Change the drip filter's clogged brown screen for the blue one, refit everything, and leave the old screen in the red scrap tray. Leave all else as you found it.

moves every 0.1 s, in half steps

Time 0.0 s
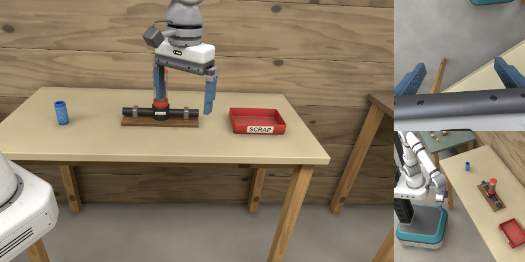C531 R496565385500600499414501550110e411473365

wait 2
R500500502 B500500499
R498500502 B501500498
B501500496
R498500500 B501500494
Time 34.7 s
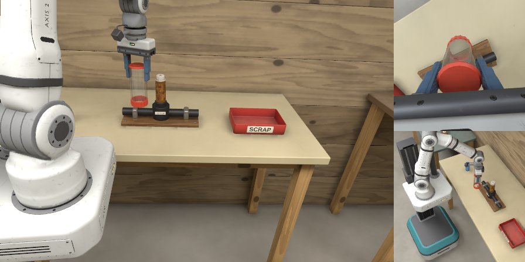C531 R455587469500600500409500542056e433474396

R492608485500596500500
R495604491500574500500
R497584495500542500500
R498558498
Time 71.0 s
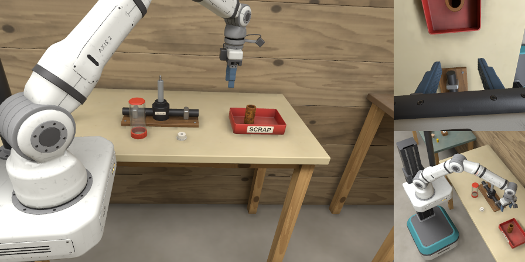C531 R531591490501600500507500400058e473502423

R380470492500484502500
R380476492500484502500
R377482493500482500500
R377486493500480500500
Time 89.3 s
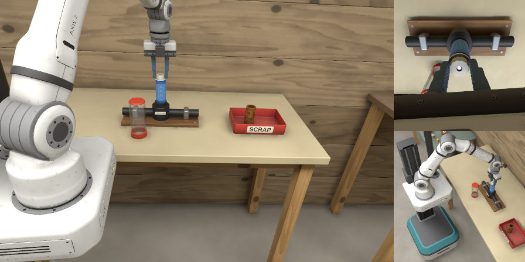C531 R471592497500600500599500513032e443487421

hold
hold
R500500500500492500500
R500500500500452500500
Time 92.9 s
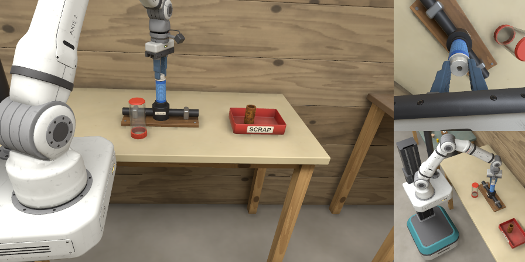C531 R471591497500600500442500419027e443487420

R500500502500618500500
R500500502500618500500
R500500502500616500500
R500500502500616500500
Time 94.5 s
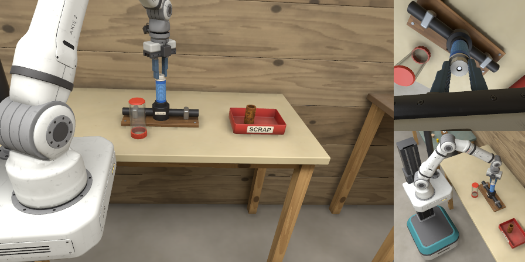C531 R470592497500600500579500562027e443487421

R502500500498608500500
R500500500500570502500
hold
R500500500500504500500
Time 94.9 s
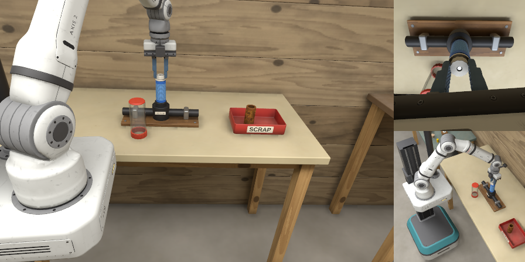C531 R470592497500600500599500514027e443487421

hold
hold
R500500500500500502512
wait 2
R500500498500500500500
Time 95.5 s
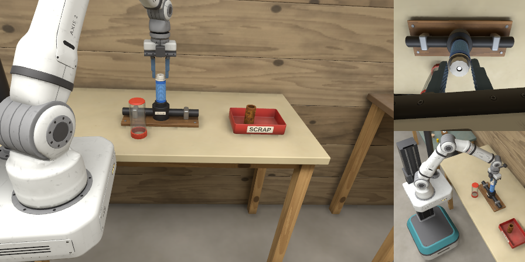C531 R470592497500600500599500514037e443487421

R500500498500492500500
R500500500500452500500
R500500500500410500500
R500500500500388500500
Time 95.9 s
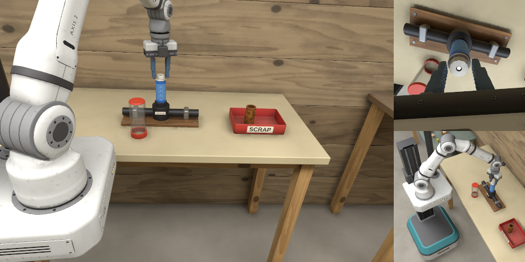C531 R471592497500600500589500546039e443487421

R500498500500384500500
R500498500500384500500
R500500500500384500500
R500500500502382500500
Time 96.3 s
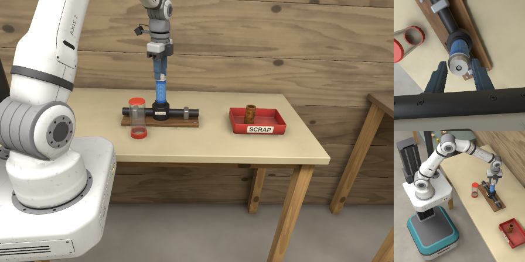C531 R471592497500600500534500594039e443487421

R500500500502382500500
R500500500500384500500
R500500500500384500500
R500500500500382500500
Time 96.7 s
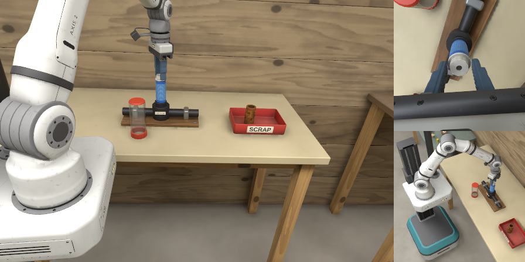C531 R471592497500600500451500587039e443487421

R500498500500382500500
R500498500500384500500
R500500500500384500500
R500500500500384500500
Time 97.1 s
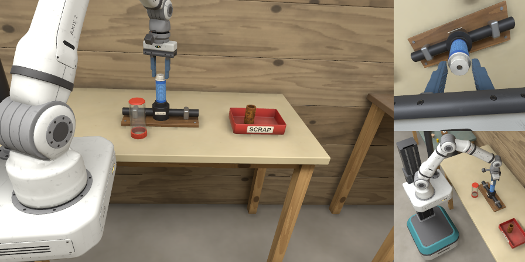C531 R471592497500600500402500520039e443487421

R500500500500384500500
R498500500502382500500
R500500500502382500500
R500500498500384500500
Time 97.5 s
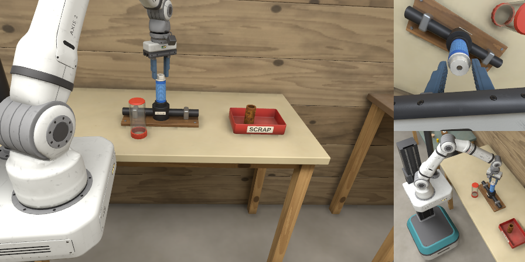C531 R471592497500600500428500431039e443487421

R500500500500384500500
R500500500500384500500
R500498500502390500461
R500500500502430500500
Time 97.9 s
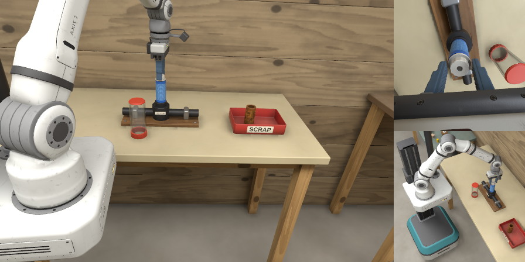C531 R471592497500600500503500400039e443487421

R500500500500474500500
hold
hold
hold
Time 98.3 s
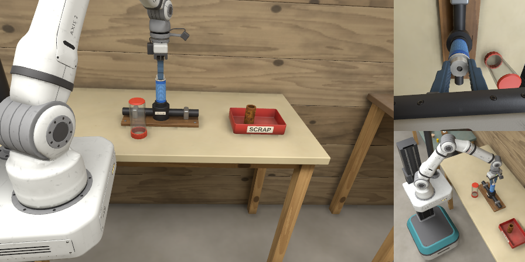C531 R471592497500600500514500401027e443487421

R500498500500508500500
R500500500500548500500
R500500500500590500500
R500500500500612500500
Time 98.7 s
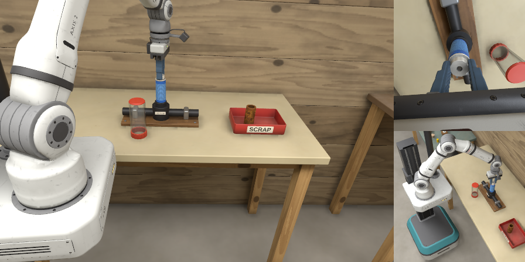C531 R471592497500600500491500400027e443487421

R500500500498616500500
R500500500498618500500
R500500500498618500500
R500500500498616500500
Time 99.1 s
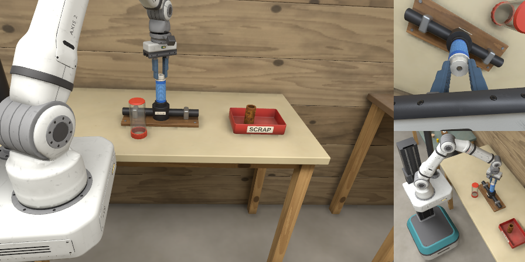C531 R471592497500600501413500450027e443487420

R500500502498616500500
R500500502498618502500
R500500502498618502500
R500500502500616500500
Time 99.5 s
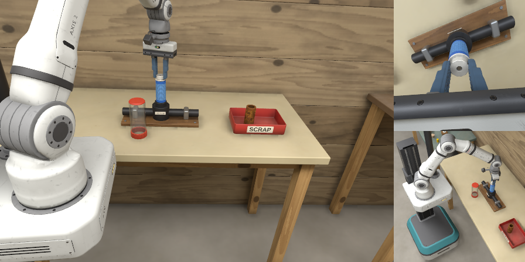C531 R470592497500600500403500523027e443487421

R502500502500616500500
R502500500500618500500
R502500500500618500500
R502500500500616500500
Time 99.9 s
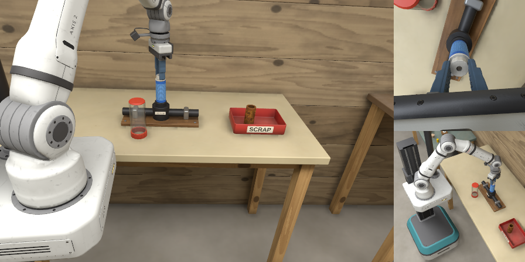C531 R470592497500600500453500588027e443487421

R502500500500616500500
R502500500498618500500
R502500500498618502500
R502500500500616502500
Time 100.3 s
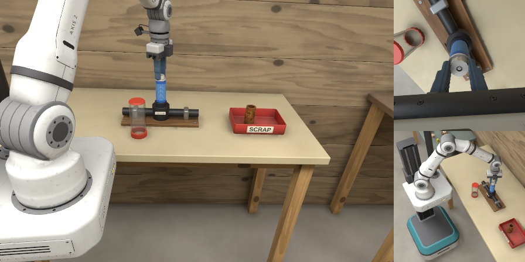C531 R470592497500600500546500589027e443487421

R502500500498616500500
R502500500498618500500
R500500500500610500500
R500498500500570500500
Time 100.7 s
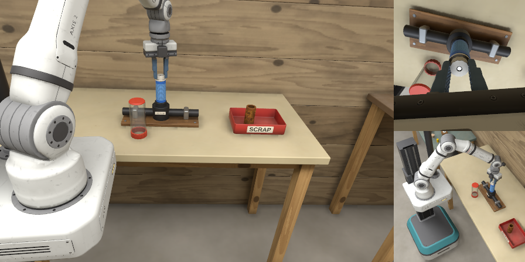C531 R470592497500600500597500525027e443487421

hold
hold
hold
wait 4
R500496500500500500512
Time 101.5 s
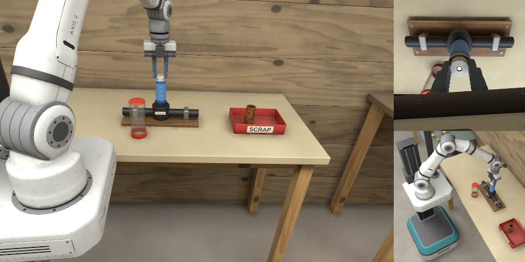C531 R470592497500600500599500514027e443487421

hold
hold
hold
R500502500500476500500
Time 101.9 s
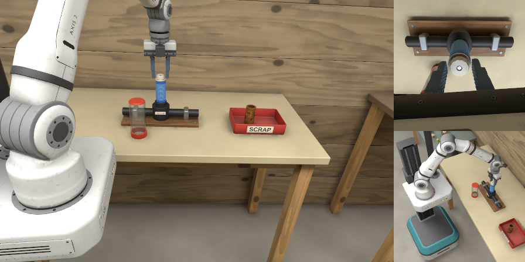C531 R471592497500600500599500516039e443487420

R500500500500430500500
R500500498500396500500
R500500500500384500500
R500500500500382500500
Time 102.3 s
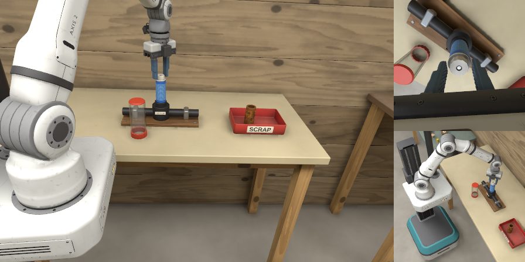C531 R471592497500600500562500579039e443487421

R500500500500382500500
R500500500500384500500
R500500500500384500500
R500500500500384500500
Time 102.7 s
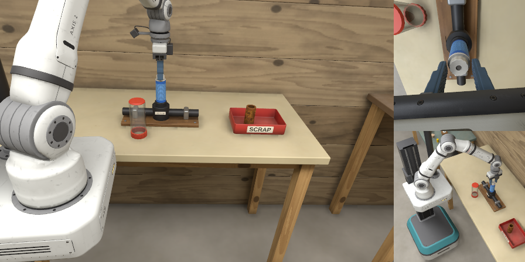C531 R471592497500600500481500598039e443487421

R500500500500384500500
R500498500500382500500
R500498500500382500500
R500500500500384500500
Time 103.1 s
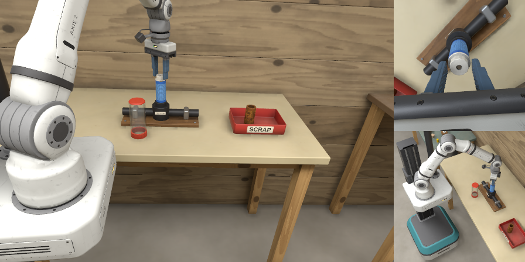C531 R471592497500600500413500550039e443487421

R500500498500384500500
R500500500500384500500
R500500500500384500500
R500500500500382500500
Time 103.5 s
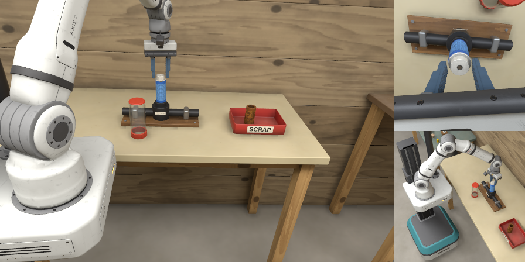C531 R471592497500600500405500468039e443487421

R500500500500382500500
R500498500502384500500
R500498500502384500500
R500500498500384500500
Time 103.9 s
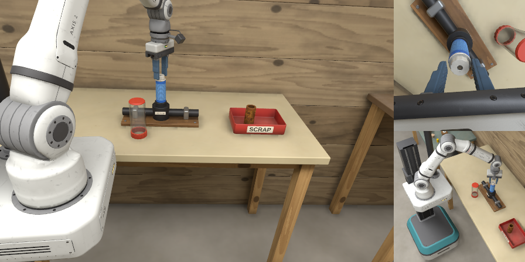C531 R471592497500600500463500407039e443487421

R500500500500382500500
R500500500500408500461
R500500500500454500500
hold
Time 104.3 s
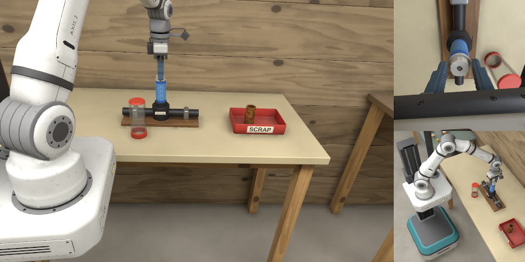C531 R471592497500600500514500401035e443487421

hold
hold
hold
R500498500500526500500
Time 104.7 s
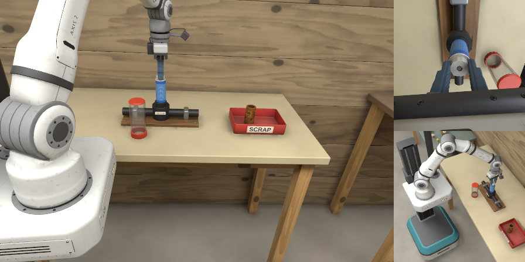C531 R471592497500600500514500401027e443487421

R500498500500572500500
R500500500500604500500
R500500500500614500500
R500500502500616500500
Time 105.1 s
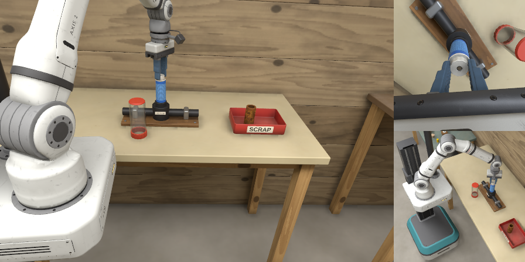C531 R471592497500600500442500418027e443487421

R500498502500618500500
R500498502498618500500
R500498502498616500500
R500498502500616500500
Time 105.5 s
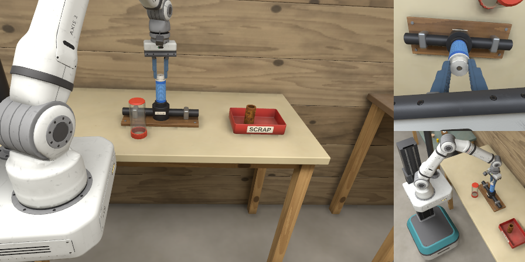C531 R471592497500600500400500490027e443487421

R500500502500618500500
R500500502500618500500
R502500502500616500500
R502498502498616500500
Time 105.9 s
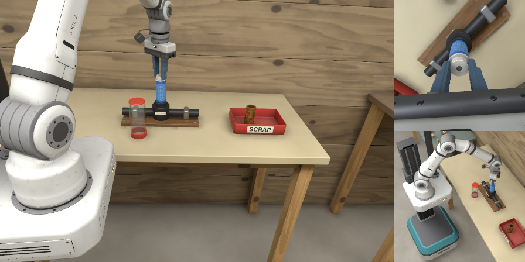C531 R470592497500600500427500569027e443487421

R502498502498618500500
R502498502500618500500
R502498500500616500500
R502498500500616500500
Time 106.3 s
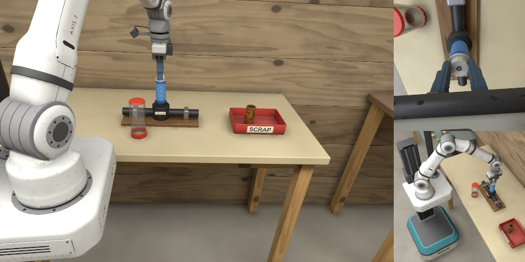C531 R470592497500600500494500600027e443487421

R502498500498618500500
R502498500498618500500
R502498500498616500500
R502500500498616500500
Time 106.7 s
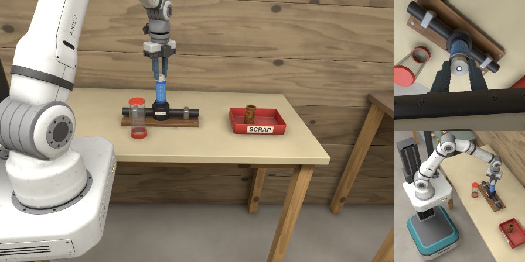C531 R470592497500600500578500562027e443487421

R502500500498618500500
R502500500500594500500
R500500500500550500500
hold
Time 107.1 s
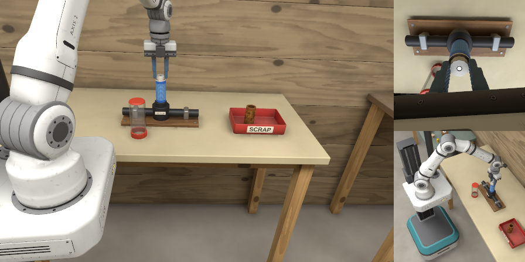C531 R470592497500600500599500515029e443487421

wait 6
R500502500500500500510
hold
hold
hold
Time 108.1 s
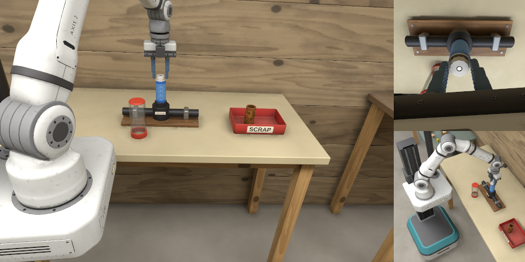C531 R471592497500600500599500514039e443487421

hold
hold
R500486500500486500539
R500464498500460500500
